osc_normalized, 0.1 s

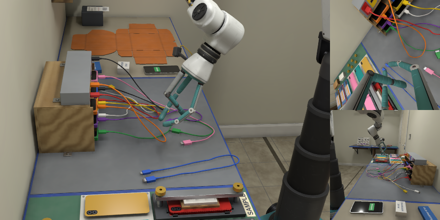R 573 -88 997, 56 -7 -82, -82 10 -57, 46, tips 0 53 154, 15 9 200, -15 9 200. Base. Camera 1068 763 1596, -44 -74 -50, -87 48 5

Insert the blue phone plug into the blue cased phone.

[0.028, 0.009, -0.091, -0.007, -0.012, 0.015, 0.47, 0.000, 0.000, 0.000, 0.000, 0.000, 0.000, 0.000, 0.000, 0.000, 0.000, 0.000, 0.000]
